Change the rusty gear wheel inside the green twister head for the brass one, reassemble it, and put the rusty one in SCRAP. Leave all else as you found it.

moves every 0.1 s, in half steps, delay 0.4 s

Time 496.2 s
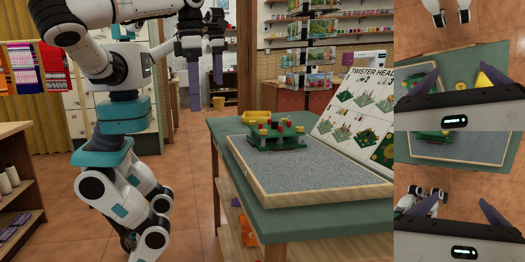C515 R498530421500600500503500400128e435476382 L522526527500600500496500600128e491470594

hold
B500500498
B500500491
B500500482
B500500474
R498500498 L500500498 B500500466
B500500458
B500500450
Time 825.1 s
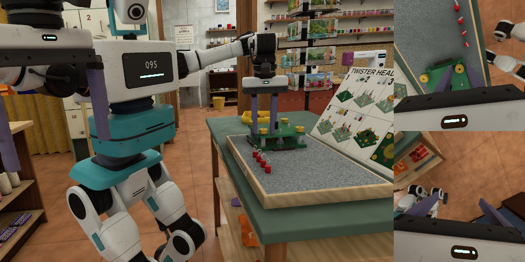C515 R449530339500600500443500418128e376477346 L551559443500600500400500507041e555489518

L500500500500382500500e496486499
L500500500500382500500
L500498500500390500460
L500500500500430500460
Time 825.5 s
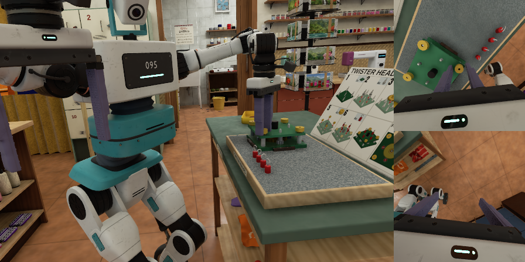C515 R449530339500600500443500418128e376477346 L551559443500600500433500426041e555486518

L500500500500476500460
hold
L500500500500500500464
hold
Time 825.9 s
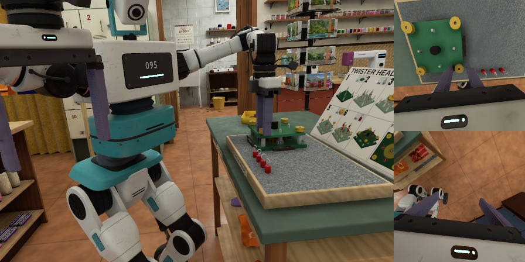C515 R449530339500600500443500418128e376477346 L551559443500600500524500403041e554483518

L500500500500508500500
L500500500500550500500
L500500498500594500500e502504500
L500500498500614500500
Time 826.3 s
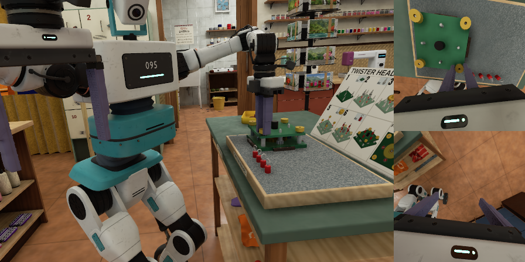C515 R449530339500600500443500418128e376477346 L550559443500600500535500406025e554483518

L500500498500618500500
L500500500500620500500
L500500500498620500500e502508502
L500500498500618500500
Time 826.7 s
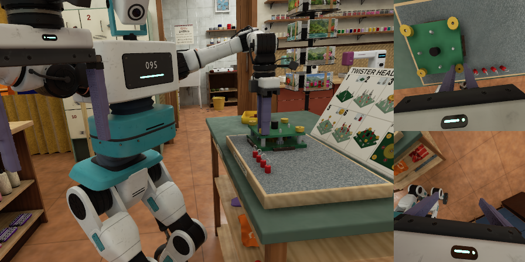C515 R449530339500600500443500418128e376477346 L550559443500600500499500400025e554484518

L500500498500618500500
L500500498500620502500
L500500498500620500500e502508502
L500500500498618500500
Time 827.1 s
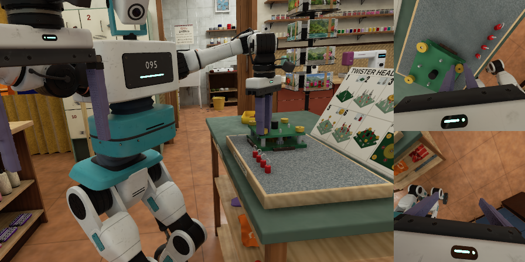C515 R449530339500600500443500418128e376477346 L550559443500600500428500430025e555487518

L500500500498618502500
L500500500500618502500
L500500498500618500500e500502498
L500500498500620500500
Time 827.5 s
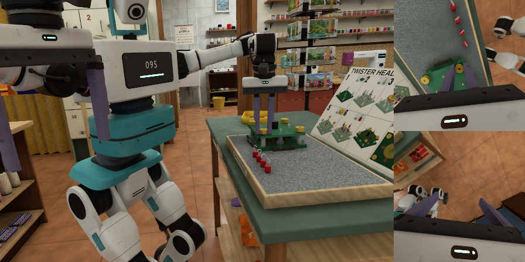C515 R449530339500600500443500418128e376477346 L550559443500600501403500524025e555489518

L500500498500620500500
L500500500500618500500
L500500498500618500500
L500500498500620500500e500500498
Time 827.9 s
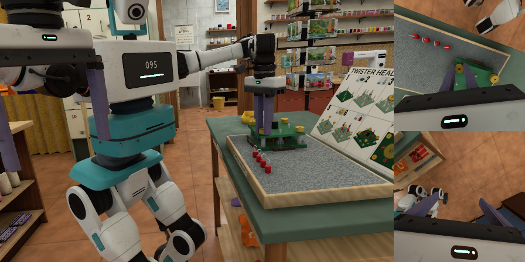C515 R449530339500600500443500418128e376477346 L550559443500600500458500591025e556491518

L500500498500620500500
L500500498500618500500
L500500498500610500500
L500500498498570500500
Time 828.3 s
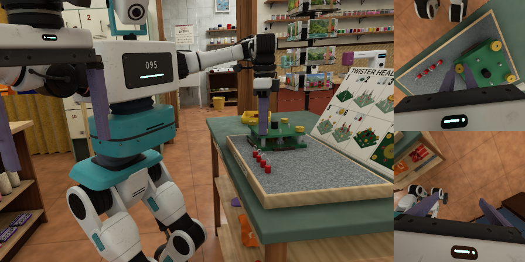C515 R449530339500600500443500418128e376477346 L550559443500600500545500589025e556493518

hold
L500500498500504500500
hold
hold
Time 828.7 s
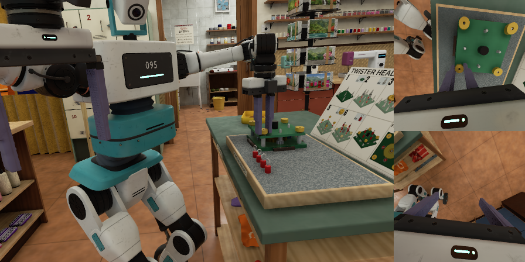C515 R449530339500600500443500418128e376477346 L550559443500600500597500523025e556495518

L500500498498498500517
hold
L500500498500500500500
hold
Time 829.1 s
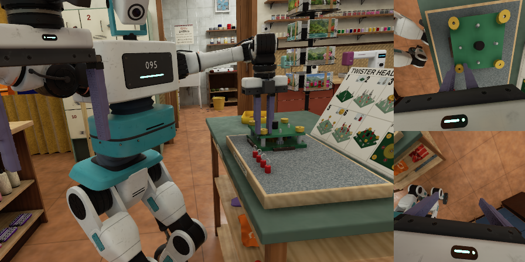C515 R449530339500600500443500418128e376477346 L550559443500600500599500512025e556495518

L500500500500492500500
L500500502500450500500
L500500502500404500500e498488502
L500500500500384500500
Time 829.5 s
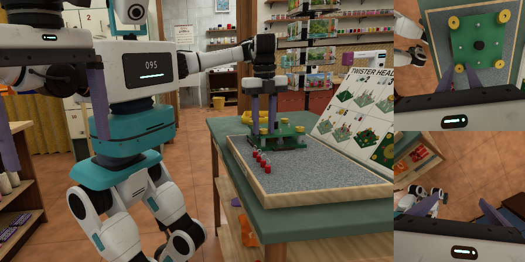C515 R449530339500600500443500418128e376477346 L551559443500600500599500512042e556495518

L500500500500382500500
L500500500500382500500
L500500500500380500500e498488500
L498500500500380500500
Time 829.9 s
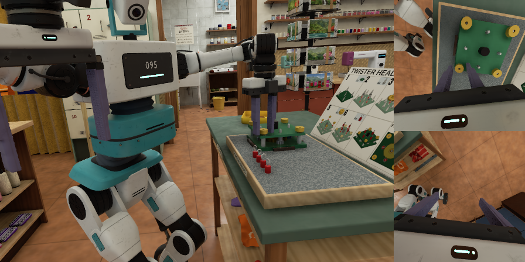C515 R449530339500600500443500418128e376477346 L551559443500600500588500547042e556494518

L500500500500382500500
L500500500500382500500
L500500500500382500500e498488502
L500500500500382500500
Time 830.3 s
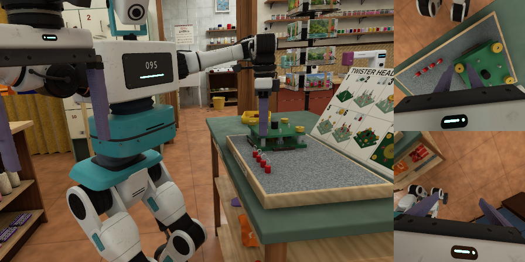C515 R449530339500600500443500418128e376477346 L551559443500600500518500598042e556492518

L500500500500382500500
L500500500500380500500
L500500500500380500500e497488504
L500500500500382500500
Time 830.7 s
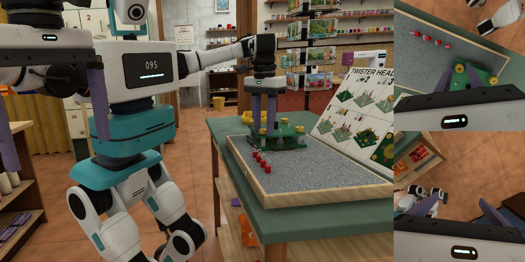C515 R449530339500600500443500418128e376477346 L551559443500600500434500576042e556490518

L500500500500382498500
L500500500500382498500e496484497
L500500500500382500500
L500498500500380500500
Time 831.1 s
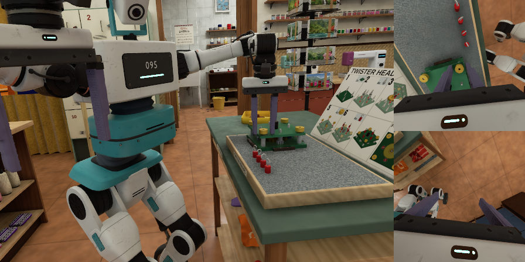C515 R449530339500600500443500418128e376477346 L551559443500600500400500495042e555488518

L500500500500380500500
L500500500500382500500
L500500500500390500460e496486499
L500500500500432500460
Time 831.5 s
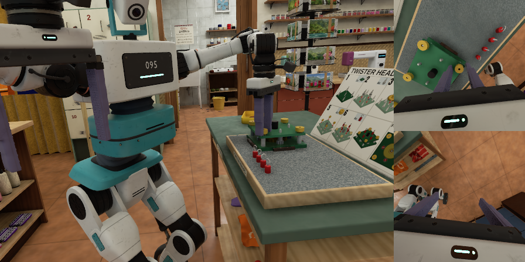C515 R449530339500600500443500418128e376477346 L550559443500600500441500419042e555486518

L500500500500476500460
L500500500500496500466
hold
hold
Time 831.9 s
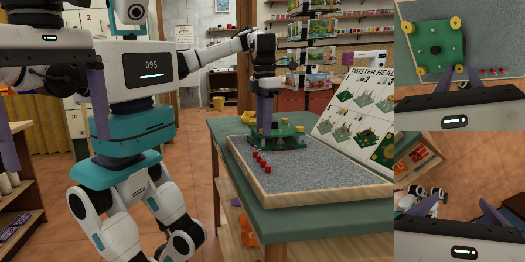C515 R449530339500600500443500418128e376477346 L551559443500600500525500403042e554484518

L500500500500510500500
L500500500500550500500
L500500500500594500500
L500500500500614500500e502508500
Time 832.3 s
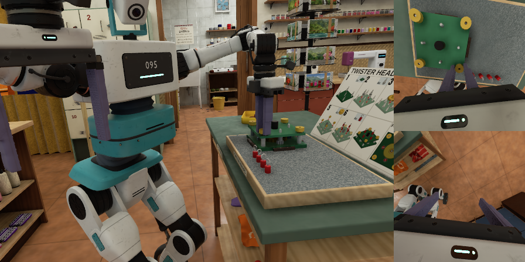C515 R449530339500600500443500418128e376477346 L550559443500600500535500406026e554483518

L500500498500618500500
L500500498500620500500
L500500498500620500500
L500500500500618500500e502508502
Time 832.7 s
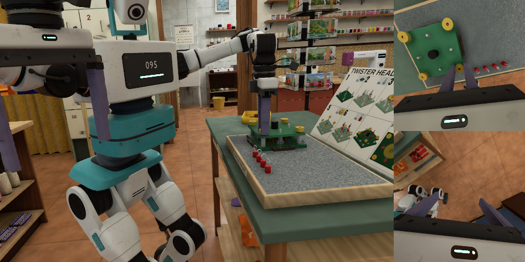C515 R449530339500600500443500418128e376477346 L550559443500600500488500401026e554485518

L500500498500618500500
L500500498500620500500
L500500498500620500500e502506500
L500500498500618502500
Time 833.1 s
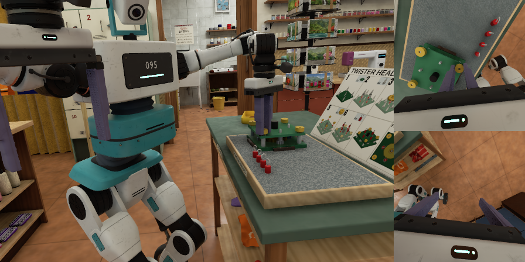C515 R449530339500600500443500418128e376477346 L550559443500600500415500448026e555487518

L500500498500618502500
L500500498500618502500
L500500498500618502500e502508502
L500500498500620502500
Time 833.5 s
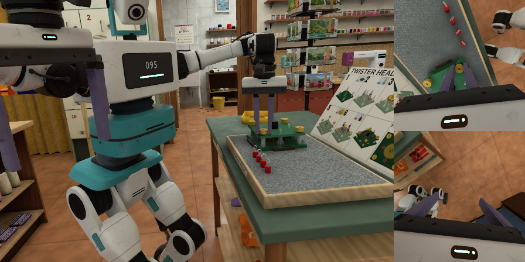C515 R449530339500600500443500418128e376477346 L551559443500600500406500535026e555489518

L500500498500620500500
L500500498500618500500e500502498
L500500500500618500500
L500500500500620500500
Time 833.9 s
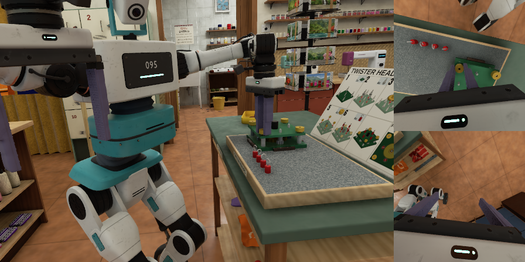C515 R449530339500600500443500418128e376477346 L551559443500600500468500595026e556491518

L500500500500620500500
L500500498500618500500
L500500498500610500500e500500498
L500500500500570500500
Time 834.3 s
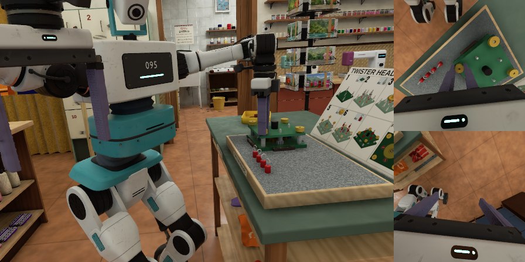C515 R449530339500600500443500418128e376478346 L551559443500600500555500584026e556493518

hold
hold
hold
L500500500500500500516
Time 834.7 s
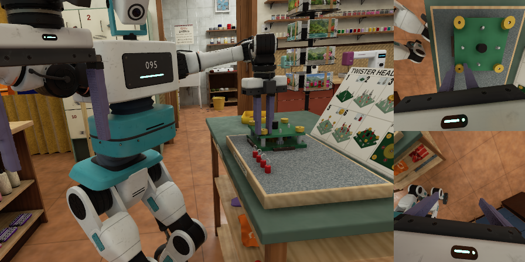C515 R449530339500600500443500418128e376477346 L551559443500600500599500516026e556494518

hold
hold
hold
L500500500500474500500
L500500500500426500500
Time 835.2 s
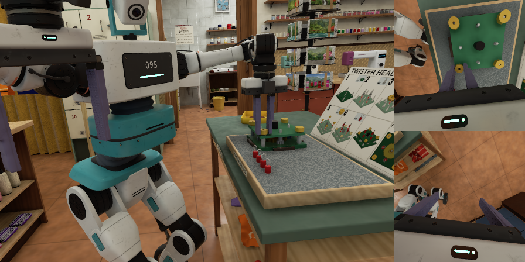C515 R449530339500600500443500418128e376477346 L551559443500600500599500512027e556494518

L500500500500392500500
L500500500500382500500
L500500500500382500500e498488500
L500500498500382500500
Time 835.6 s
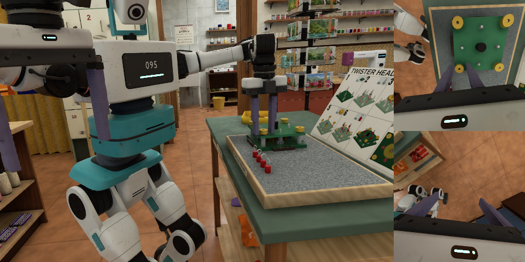C515 R449530339500600500443500418128e376477346 L551559443500600500596500527042e556494518

L500498498500380500500
L500500500500380500500
L500500502500382500500e498488502
L500500500500382500500
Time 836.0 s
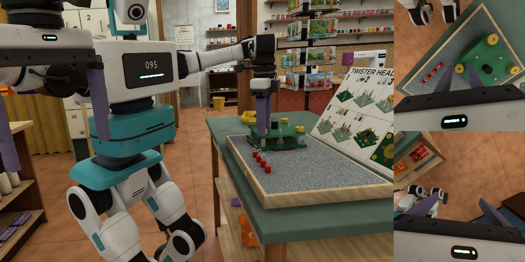C515 R449530339500600500443500418128e376477346 L551559443500600500540500592042e556493518

L500500500498382500500
L500500500498382500500
L500500500500380500500e498488502
L500500500500380500500
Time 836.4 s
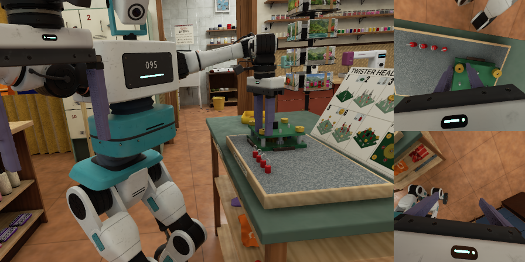C515 R449530339500600500443500418128e376477346 L551559443500600500453500588042e556491518

L500500500500382500500
L500500500500382500500e498490502
L500500500500382500500
L500500500500382500500
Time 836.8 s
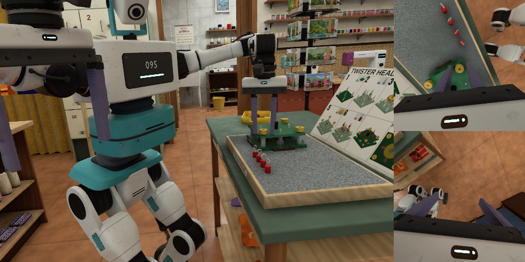C515 R449530339500600500443500418128e376477346 L551559443500600500402500518042e555489518

L500500500500382500500e496486499
L500500500500380500500
L500498500500380500500
L500500500500382500500
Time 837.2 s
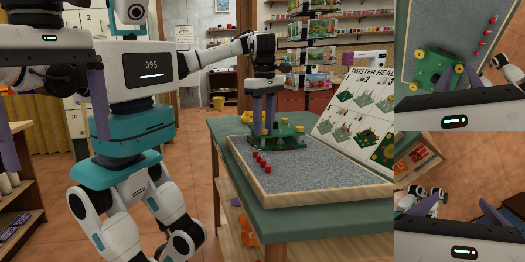C515 R449530339500600500443500418128e376477346 L551559443500600500418500443042e555487518

L500500500500408500460e496486497
L498500500500456500460
L500500500500490500460
L500500500500500500471
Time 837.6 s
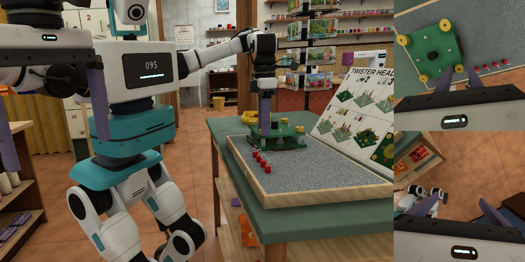C515 R449530339500600500443500418128e376478346 L551559443500600500494500400042e554485518

hold
hold
L502500500500528500500
L502500500500576500500
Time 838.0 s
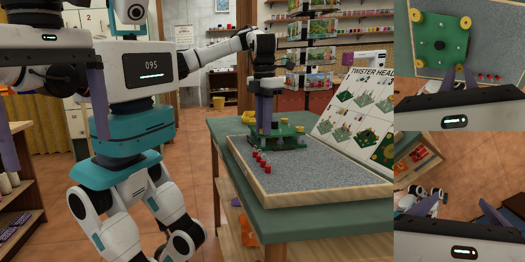C515 R449530339500600500443500418128e376477346 L550559443500600500535500406025e554483518

L502500500500608500500
L500500500500616500500e502508498
L500500498500618500500
L500500498500618500500
L500500498500618500500
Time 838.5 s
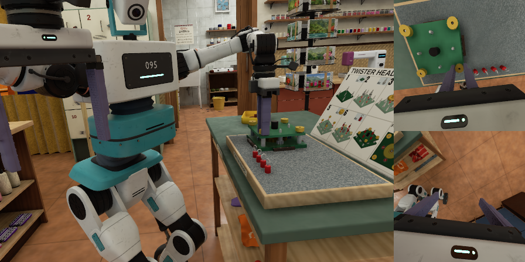C515 R449530339500600500443500418128e376477346 L550559443500600500498500400025e554484518

L500500498500620500500e502508500
L500500498500620500500
L500500498500618500500
L500500498500618500500e502508500
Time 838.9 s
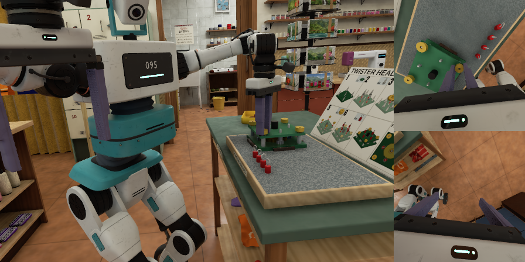C515 R449530339500600500443500418128e376477346 L550559443500600500421500438025e555487518

L500500498500620500500
L500500498500620500500
L500500498500618502500e502506500
L500500498500618502500
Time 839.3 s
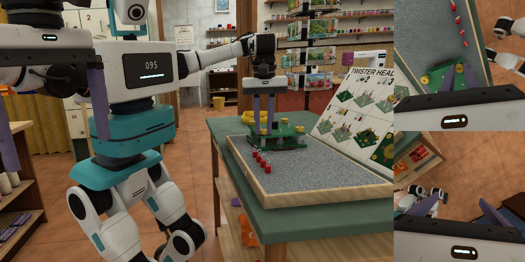C515 R449530339500600500443500418128e376478346 L551559443500600500403500523025e555489518

L500500498500620500500
L500500498500620500500
L500500500500618500500e500504500
L500500500500618500500
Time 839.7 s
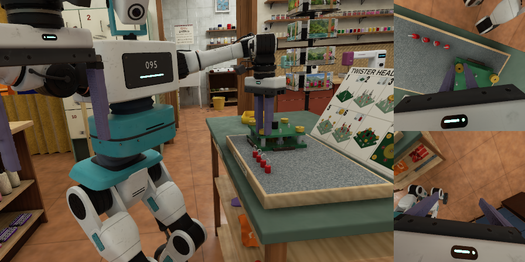C515 R449530339500600500443500418128e376477346 L551560443500600500458500591025e556491518

L500500500500618500500
L500500500500620500500
L500500500500620500500e501504496
L500500500500592500500
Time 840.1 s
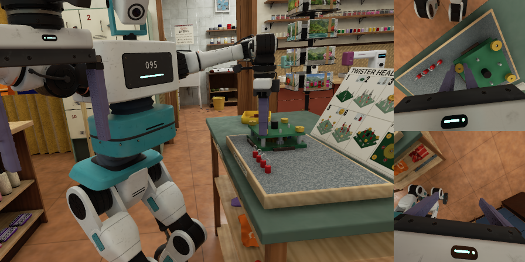C515 R449530339500600500443500418128e376477346 L551560443500600500545500589025e556493518

L500500500500544500500
hold
hold
L500500500500500500517
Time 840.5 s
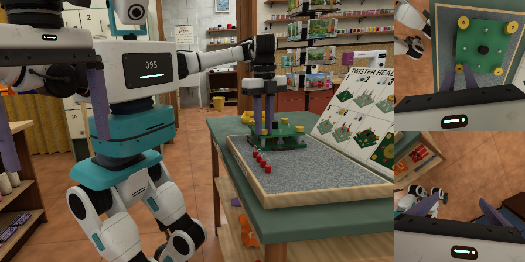C515 R449530339500600500443500418128e376477346 L551560443500600500595500531025e556495518

hold
hold
hold
hold
hold
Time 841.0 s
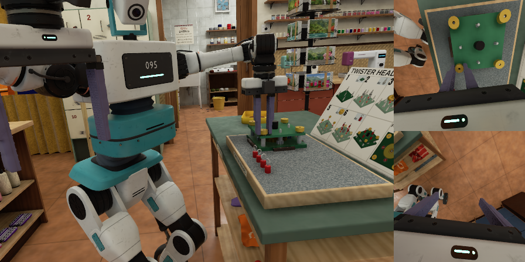C515 R449530339500600500443500418128e376477346 L551560443500600500599500512025e556495518

L500500500500492500500
L500500500500452500500
L500500500500410500500
L500500500500392500500e498488498
L500500500500388500500
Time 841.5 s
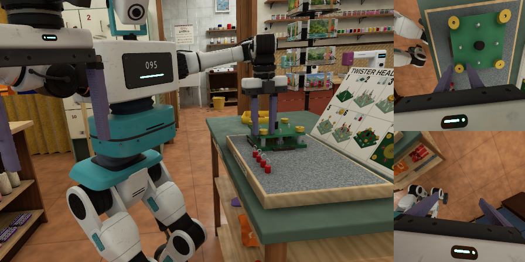C515 R449530339500600500443500418128e376477346 L551560443500600500599500512042e556495518

L500500500500386500500
L500500500500388502500
L500500500500388502500e498490500
L500500500500386500500
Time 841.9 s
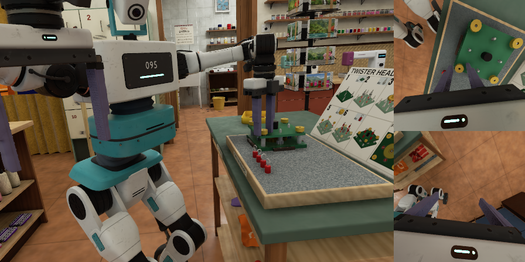C515 R449530339500600500443500418128e376477346 L551560443500600500578500563042e556494518

L500500500500388500500
L500500500500388500500
L500500500500388500500e498488500
L498500500500388500500
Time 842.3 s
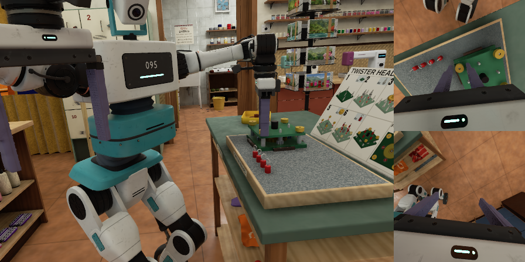C515 R449530339500600500443500418128e376477346 L551560443500600500503500600042e556492518

L498500500500388500500
L500500500500386500500
L500500500500386500500e498490502
L500500500500388498500
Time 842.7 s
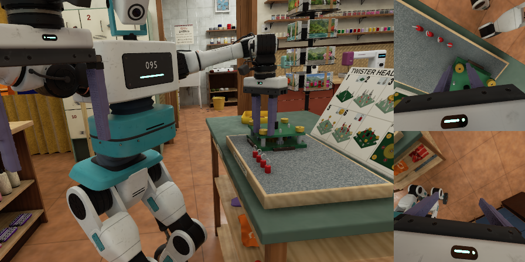C515 R449530339500600500443500418128e376477346 L551560443500600500427500568042e556490518

L500500500500388498500
L502500500500388500500e496486499
L502500500500388500500
L500498500500388500500
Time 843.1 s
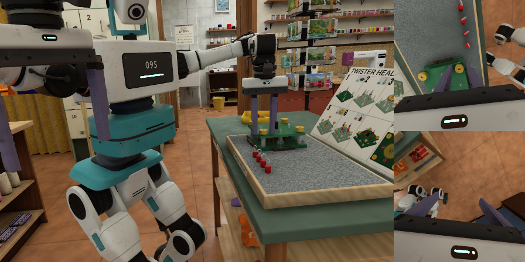C515 R449530339500600500443500418128e376477346 L550560443500600500401500489042e555489518

L498500500500388500500
L500500500500386500500
L500500500500386500500e496484499
L500500500500388500500
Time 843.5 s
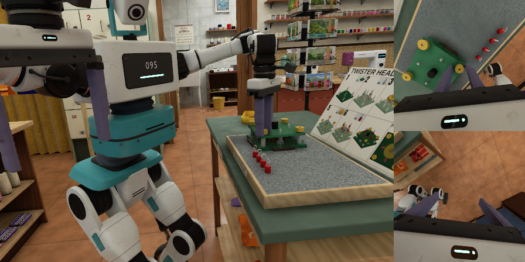C515 R449530339500600500443500418128e376478346 L551560443500600500442500418042e555486518

L500500500500388500500
L500500500500396500460
L500500500500434500460
L500500500500476500460
